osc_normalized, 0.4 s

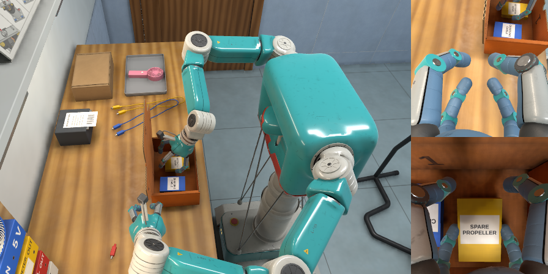R 484 21 39, 50 -1 -86, -63 -69 -36, 74, tips 0 -42 123, 43 0 123, 0 45 123, -45 0 123. L 549 295 176, 7 -80 -59, -67 -48 57, 31, tips 0 22 123, 23 0 123, 0 -22 123, -23 0 123. Base. Camera 474 725 958, -11 -65 -75, -99 12 3

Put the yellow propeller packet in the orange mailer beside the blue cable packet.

[-0.002, -0.001, -0.035, 0.000, 0.000, 0.000, -0.11, 0.000, -0.067, 0.000, 0.063, 0.000, 0.005, 0.000, 0.076, 0.028, -0.077, 0.000, 0.028, 0.000, 0.000, 0.000, 0.000, 0.000, 0.000, 0.50, 0.000, 0.000, 0.000, 0.000, 0.000, 0.000, 0.000, 0.000, 0.000, 0.000, 0.000, 0.000, 0.000, 0.000, 0.000]
